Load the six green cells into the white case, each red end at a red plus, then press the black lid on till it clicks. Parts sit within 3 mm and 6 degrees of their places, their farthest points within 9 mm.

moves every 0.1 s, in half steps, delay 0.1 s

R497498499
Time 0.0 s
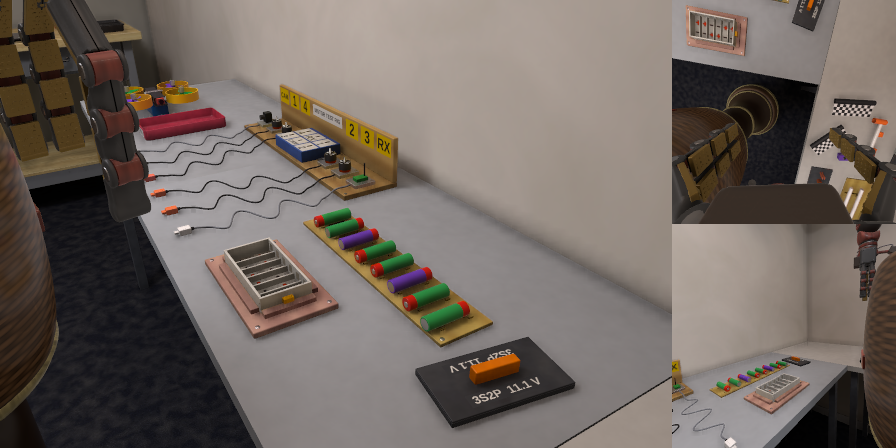C528 R457531329500600500567500426132e405375353

R503500505500504500500
R513506513500510500500
R529518529500520500500
R548530543500530500500
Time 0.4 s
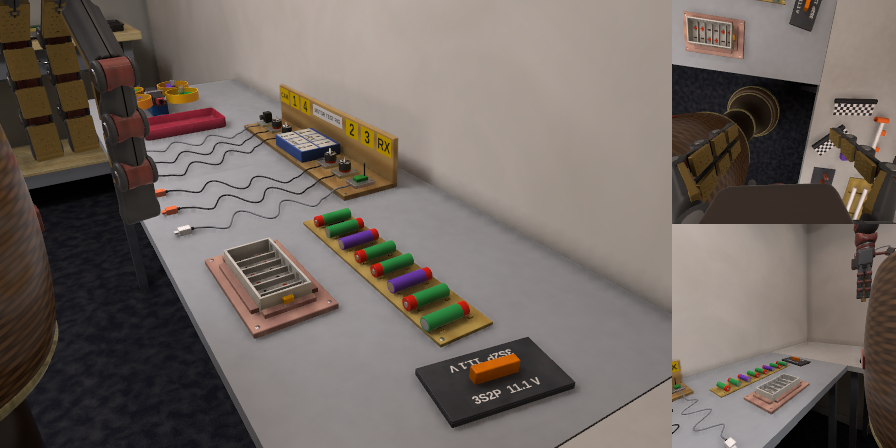C528 R460532331500600500563500422132e407375353

R562538556500540500500
R568542561501548497500
R569544563501552497500
R569544563501552497460
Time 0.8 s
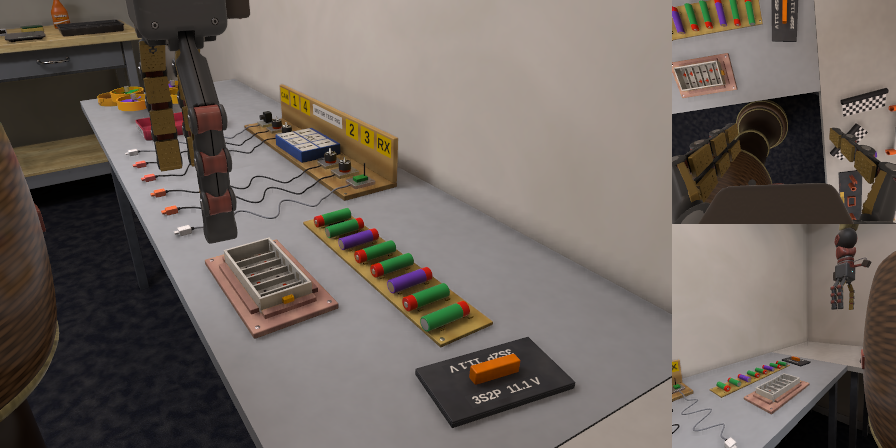C528 R474541343499600499535499406132e420381355

R569544563502552499460
R569544563502552499460
R569544563501552497500
R569544563501552497460
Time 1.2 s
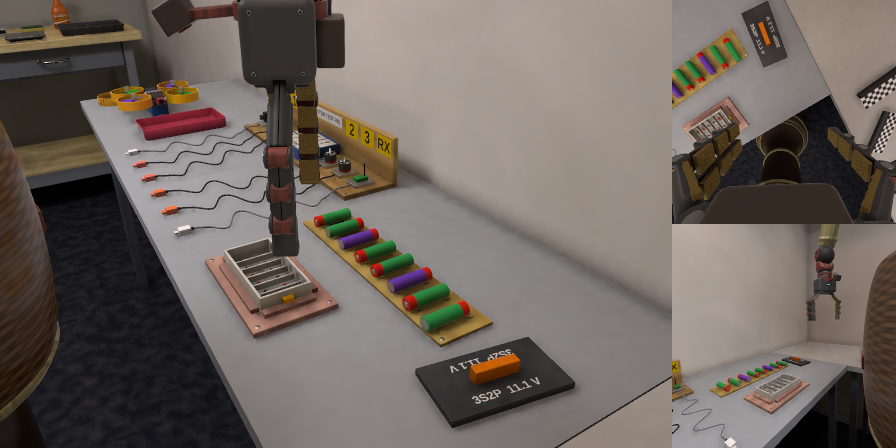C528 R490552357499600499496499400125e436391360

R569544563502552496461
R571544562502552496500
R570546560501552497500
R567550560501552497500
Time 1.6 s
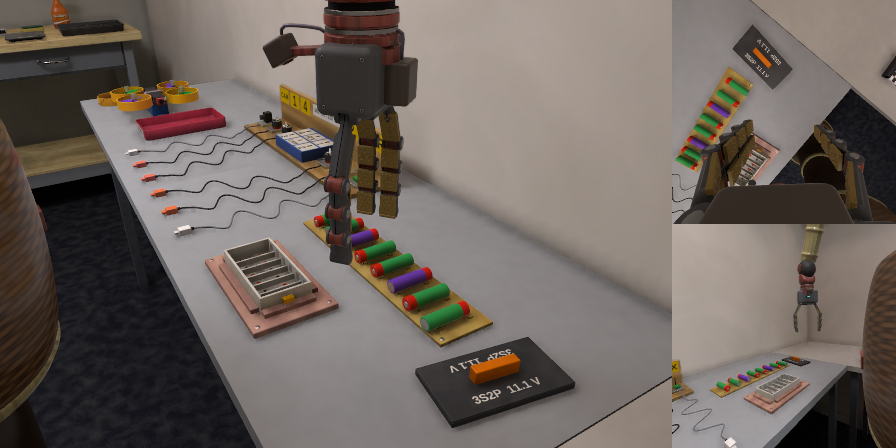C528 R505562370499600499458499409092e449402368

R564554559501552497500
R563556557501552497500
R562560556501548497500
R560564552502544496500
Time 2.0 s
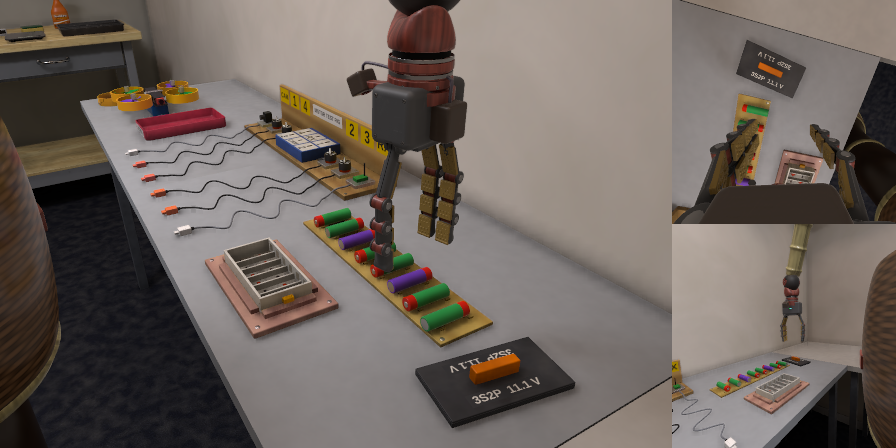C528 R520575383499600499427499432083e461416376

R551564544502536496500
R541560536501524497500
R527546525501512497500
R515528517
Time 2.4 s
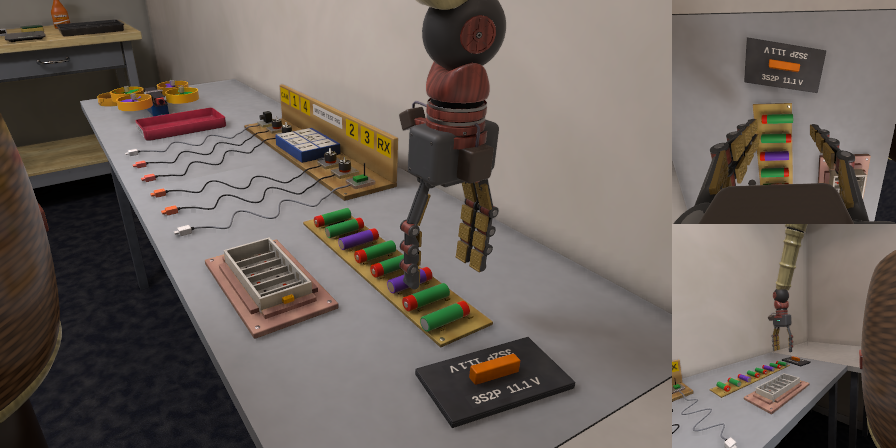C528 R531589392499600499413499450083e470433382

R507512507
R501502502502500499500
hold
R497496499
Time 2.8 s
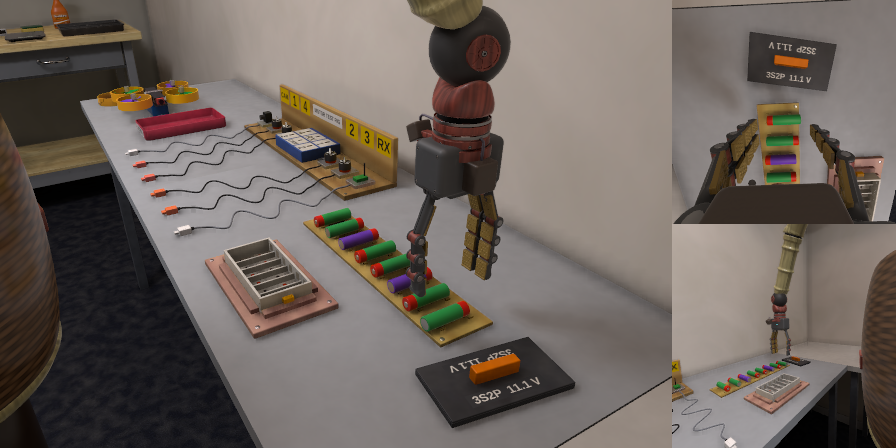C528 R532592394500600500413500451083e472437383

hold
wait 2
R496492500
hold
hold
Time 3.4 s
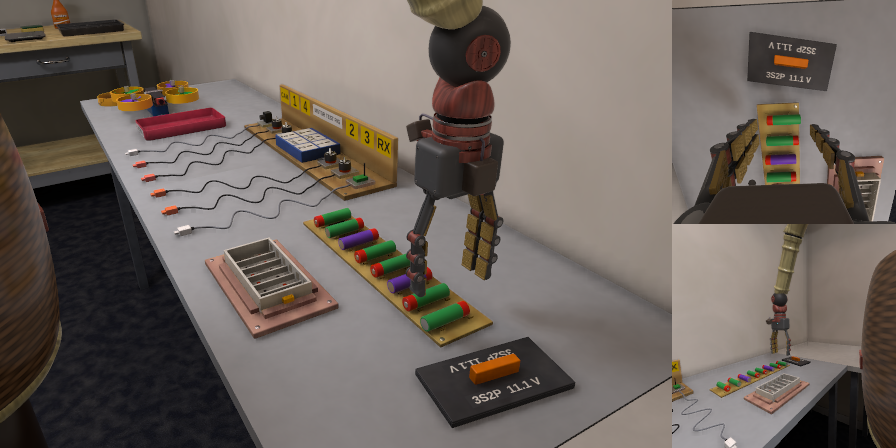C528 R532592394500600500413500451083e471437383

hold
hold
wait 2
R497506499
R497518499
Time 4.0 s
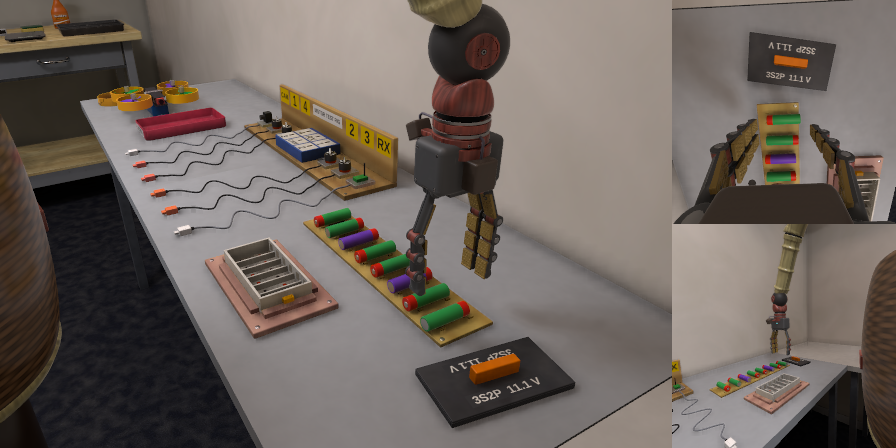C528 R532591394500600500413500451083e471437383

R497534499
R500542500
R500540500
R500530500
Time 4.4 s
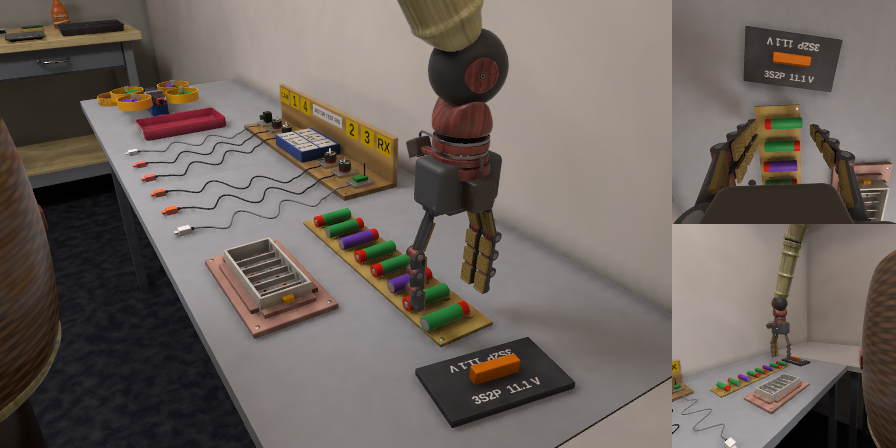C528 R532600393499600500413499451083e474445383

R496518500
R494508499
R497500499
hold
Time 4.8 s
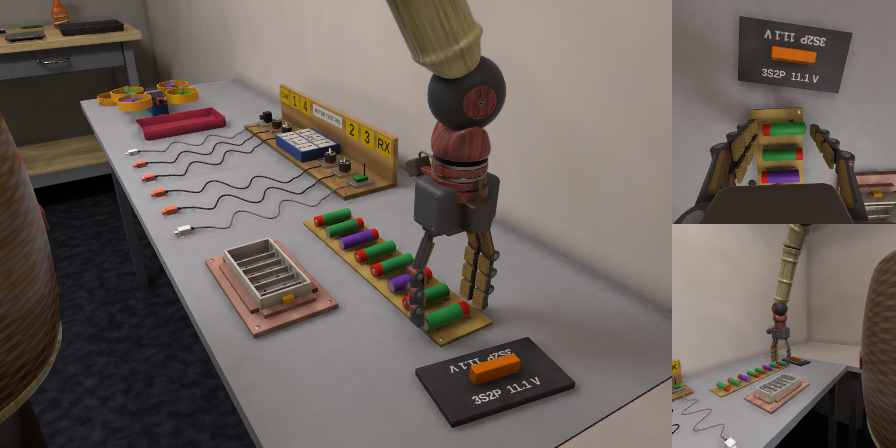C528 R532604393500600500413500451083e475447383

hold
R498498501499500498481
hold
R496496500
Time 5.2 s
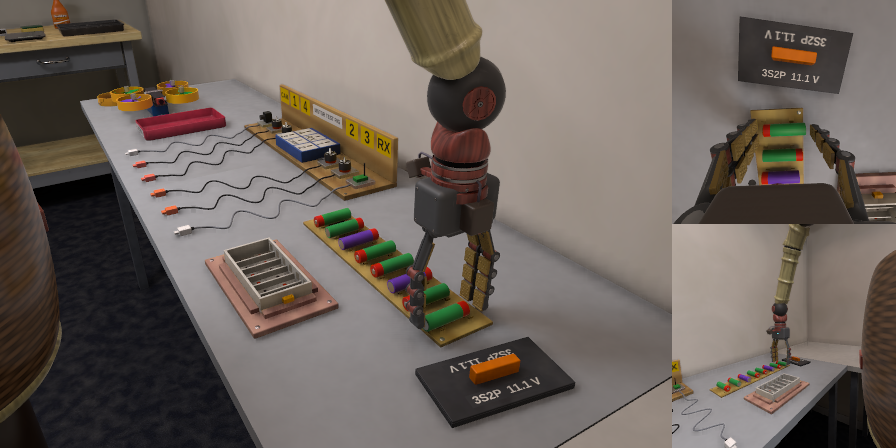C528 R533604393500600500413500451083e475448383

hold
hold
hold
hold
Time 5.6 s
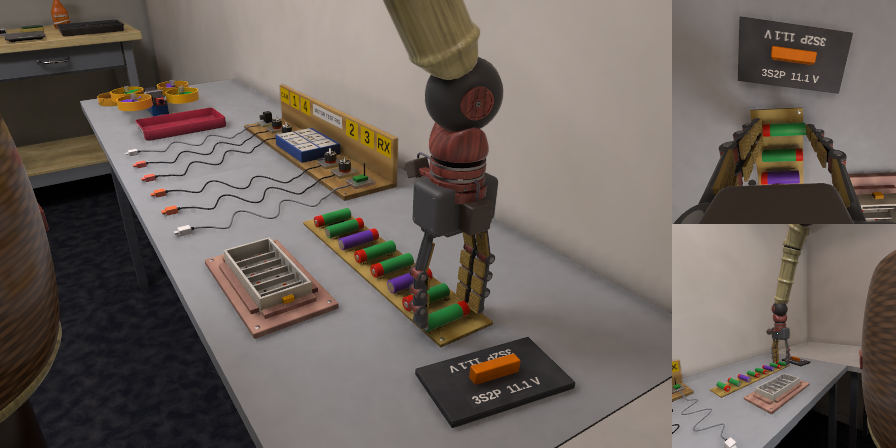C528 R532604393500600500413500451070e475447383

hold
R497494499500500500493
R497482499500500500504
R496464500
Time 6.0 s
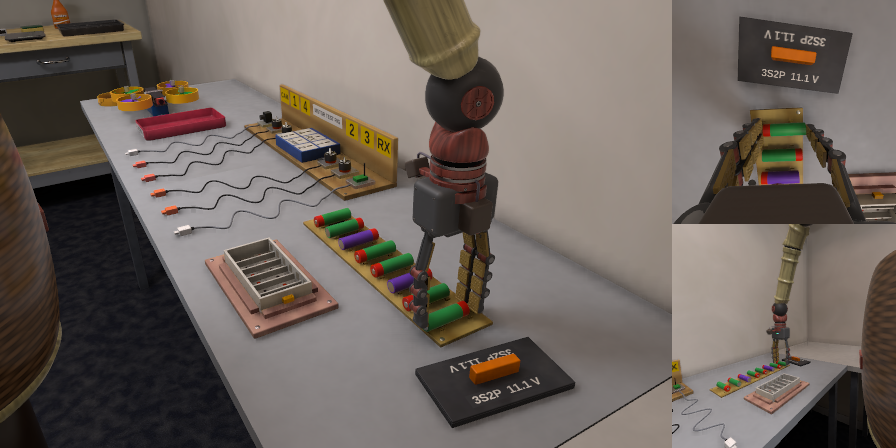C528 R532604393500600500413500451069e475447383

R490444504
R475434506
R445446513
R415466519
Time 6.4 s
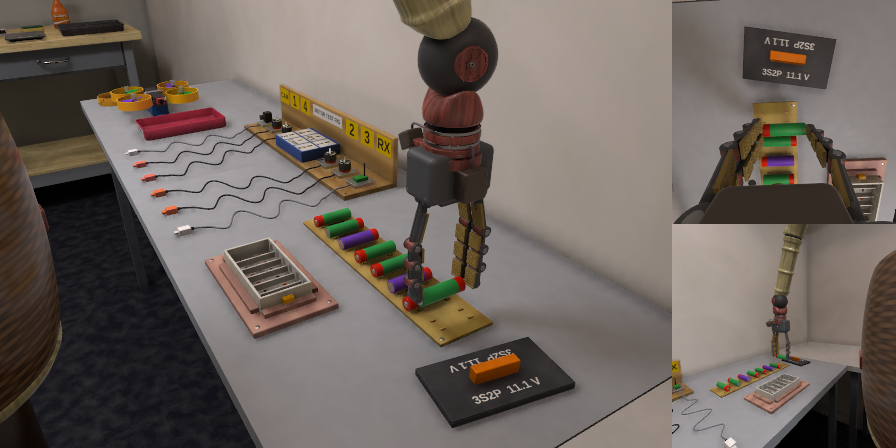C528 R529593394501600500413501451069e471438383

R395486524
R394494525
R391498525
R391496525
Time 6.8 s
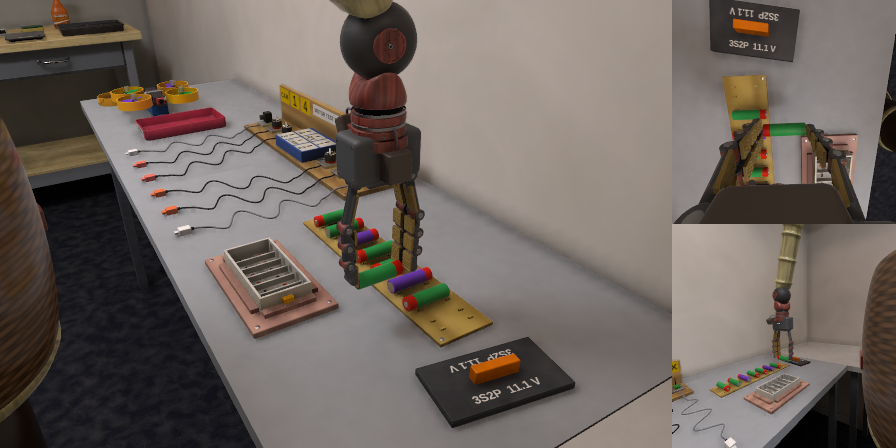C528 R504591400501600500413501451069e462426389

R391498525
R393500524
R408504522
R426508517
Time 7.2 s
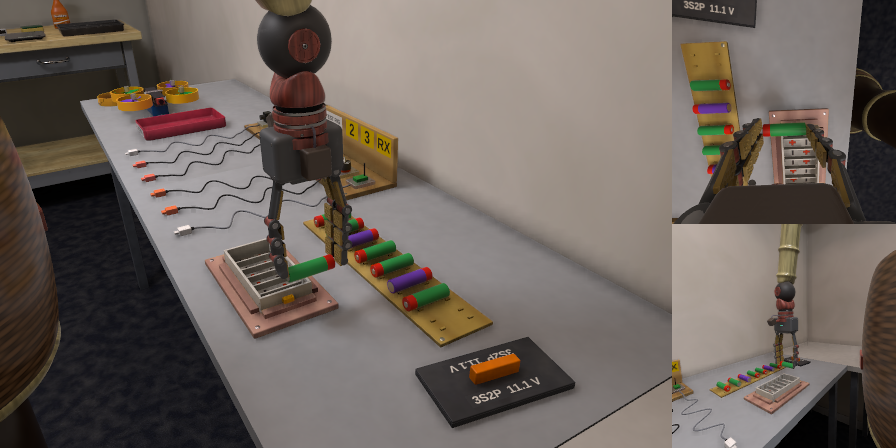C528 R484591405501600500413501451069e456422394

R454514509
R479516504
R493510500
hold
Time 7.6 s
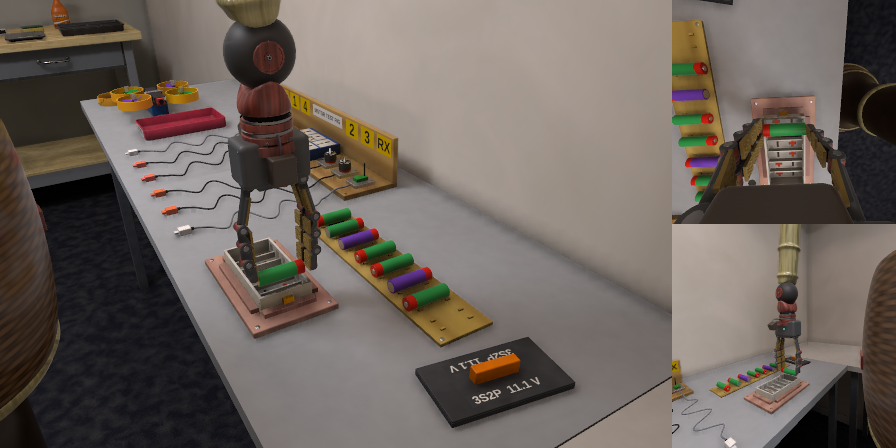C528 R476594407500600500413500451069e454423398

hold
R497496499
hold
hold
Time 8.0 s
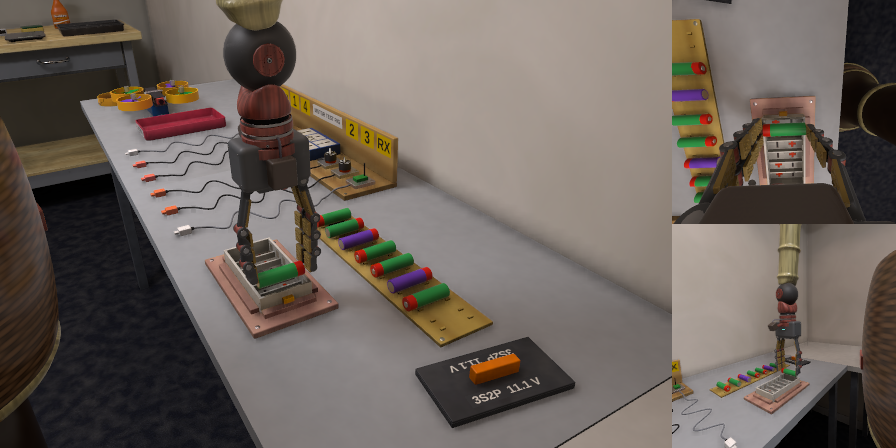C528 R476595406500600500413500451069e455424398

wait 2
R499502498
R500508500
R500512500
R500512500
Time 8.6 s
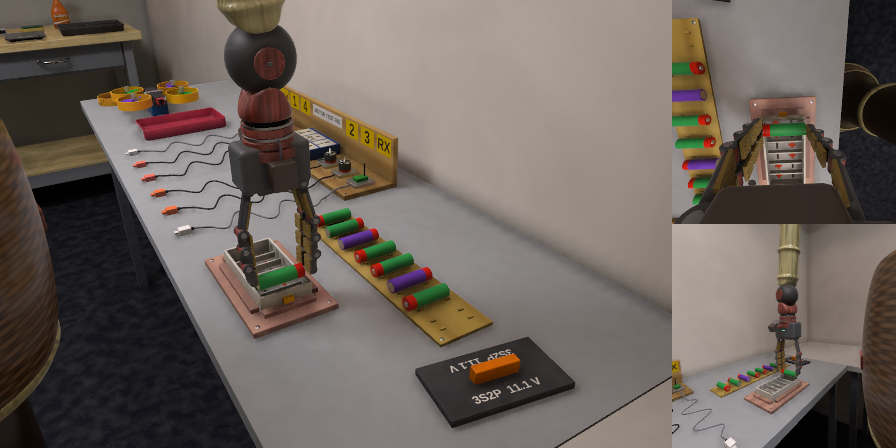C528 R476596406500600500413500451069e456426398

R497514499
R496514500
R496512500
hold
